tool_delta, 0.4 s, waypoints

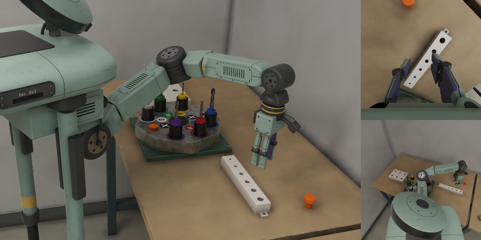R 279 666 1125, -1 100 0, -65 -1 -76, 50. Base. Camera 787, 2 44 90, 100 -5 0

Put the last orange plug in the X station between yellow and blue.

R643468545501501494500 B500500500
